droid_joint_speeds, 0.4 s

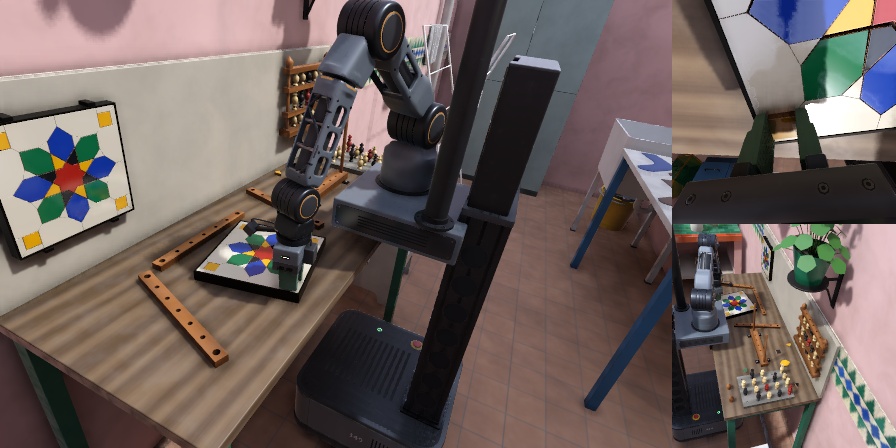R joints -74 43 114 0 23 61, 172 393 38, 0 1 -100, 23 -97 -1, 25. Torso joints 552. Base. Camera -153 968 561, 33 -80 -50, -90 -43 10

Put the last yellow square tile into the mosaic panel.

[0.00, 0.01, 0.00, 0.00, 0.00, 0.00, 0.58, 0.000, 0.000, 0.000, 0.000]
